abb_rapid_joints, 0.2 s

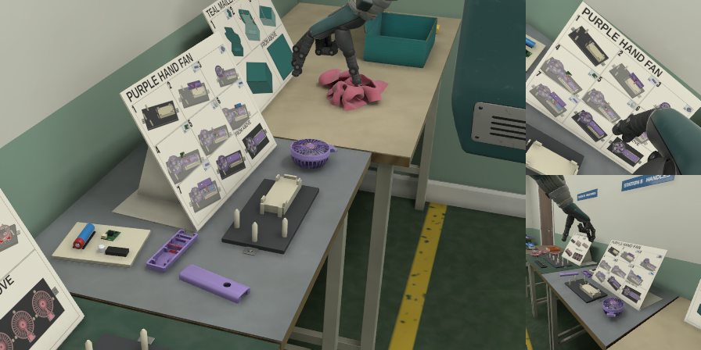R joints 30 105 -48 131 -120 40 -131, 407 -349 287, 0 0 -100, 100 0 0, 96, tips 15 -12 123, 23 106 124, 6 106 125, -10 40 66, -21 39 60. Torso joints 828. Base. Camera -3 941 783, 34 -82 -47, -92 -39 1
MoveAbsJ [30.2,104.8,-47.6,130.6,-119.8,40.4,-131.1], vmax, fine, tool0;
g_MoveTo 96.0;
Set_thumb [15.0,-12.3,123.0];
Set_index [23.2,105.5,124.3];
Set_middle [6.1,106.3,125.3];
Set_ring [-10.1,40.1,66.4];
Set_little [-21.4,39.3,59.8];
Set_torso [827.8];
Set_base [0.0,0.0,0.0];

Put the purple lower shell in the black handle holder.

MoveAbsJ [29.8,99.4,-46.2,131.3,-124.4,45.5,-127.8], vmax, fine, tool0;
g_MoveTo 89.7;
Set_thumb [15.0,-4.3,124.0];
Set_index [23.2,94.0,125.3];
Set_middle [6.1,97.8,125.3];
Set_ring [-10.1,40.3,66.3];
Set_little [-21.1,38.8,60.2];
Set_base [0.0,-0.2,0.0];
